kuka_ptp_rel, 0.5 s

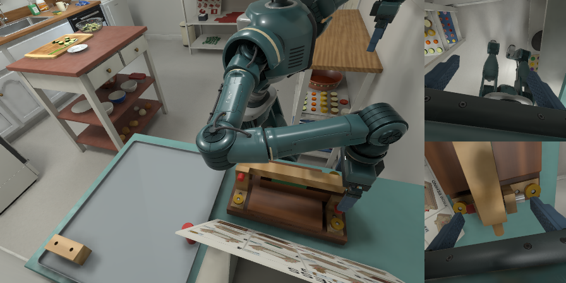R joints 64 72 -57 112 -93 100 19, 400 -350 125, -1 2 -100, -32 95 2, 107. L joints 124 49 -91 124 -57 98 -102, 313 163 287, 0 0 -100, 0 -100 0, 110. Torso joints 415. Base. Camera 366 -759 613, -49 51 -70, 78 62 -10

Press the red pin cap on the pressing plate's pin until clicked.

R: PTP_REL {A1 -2.71, A2 -0.28, A3 -1.63, A4 0.21, A5 -3.38, A6 -3.20, A7 0.17}
